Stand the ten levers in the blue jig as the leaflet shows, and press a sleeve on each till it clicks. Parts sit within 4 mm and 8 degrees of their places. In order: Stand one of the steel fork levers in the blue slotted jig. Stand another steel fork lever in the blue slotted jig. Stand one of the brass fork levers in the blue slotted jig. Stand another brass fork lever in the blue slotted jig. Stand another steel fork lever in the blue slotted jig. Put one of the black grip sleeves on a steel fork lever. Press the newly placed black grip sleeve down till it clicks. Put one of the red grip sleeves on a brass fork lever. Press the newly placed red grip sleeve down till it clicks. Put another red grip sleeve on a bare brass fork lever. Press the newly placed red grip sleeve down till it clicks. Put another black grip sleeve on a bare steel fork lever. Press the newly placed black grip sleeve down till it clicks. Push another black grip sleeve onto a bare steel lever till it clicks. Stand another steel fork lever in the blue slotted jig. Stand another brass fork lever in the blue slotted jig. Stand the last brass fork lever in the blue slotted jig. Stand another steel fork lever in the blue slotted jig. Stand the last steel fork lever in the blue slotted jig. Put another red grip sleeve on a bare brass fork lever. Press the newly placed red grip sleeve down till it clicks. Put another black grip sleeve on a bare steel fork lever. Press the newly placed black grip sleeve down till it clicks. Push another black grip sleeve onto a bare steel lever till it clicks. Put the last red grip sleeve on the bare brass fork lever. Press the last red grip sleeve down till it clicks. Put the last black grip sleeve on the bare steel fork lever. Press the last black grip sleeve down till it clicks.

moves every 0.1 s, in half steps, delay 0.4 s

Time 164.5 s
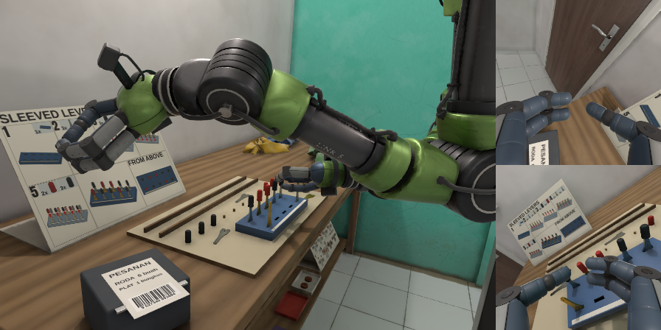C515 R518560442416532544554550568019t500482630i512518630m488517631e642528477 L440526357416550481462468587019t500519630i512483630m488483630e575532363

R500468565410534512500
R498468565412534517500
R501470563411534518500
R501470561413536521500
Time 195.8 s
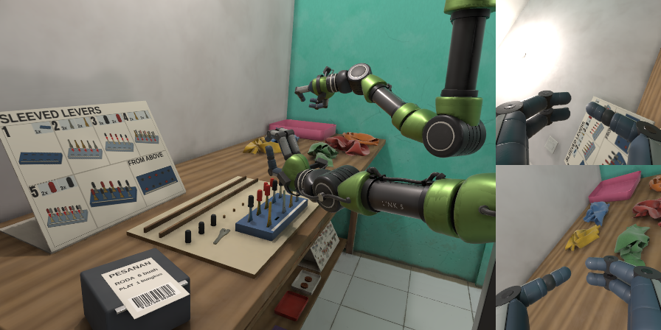C515 R552526566470550581594532515019t500482630i512518630m488517631e621532450 L512540451450452572485587548019t500519630i512482631m488483630e582526330

hold
L490490500494498509500
L478480500488496520500
L465474500481494529500
L460476499474492534500
L459484493469492535500
L460498485463492534500
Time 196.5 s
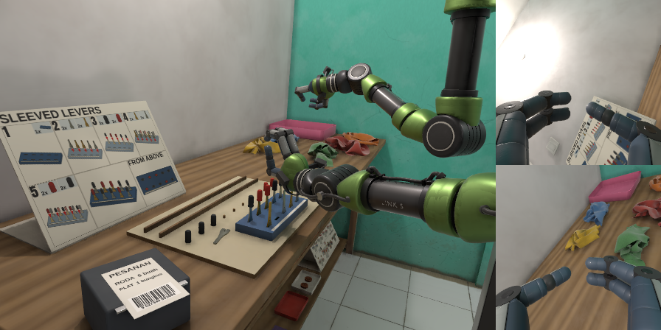C515 R552526566470550581594532515019t500482630i512518630m488517631e621532450 L511540451450452572484587547019t500519630i512482631m488483630e582526331

L462514477450492538500
L461528469440494542500
L462536463429498546500
L465536459424500547500
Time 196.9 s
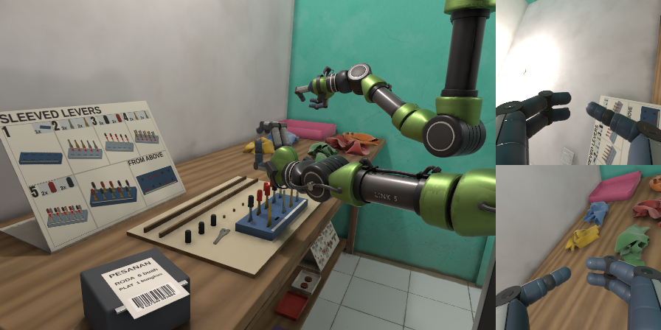C515 R552526566470550581594532515019t500482630i512518630m488517631e621532450 L505536451456453577466588534019t500519630i512482631m488483630e584526334

L469534458420504547500
L469532458420508547500
L471530456419512544500
L473530459419518542500
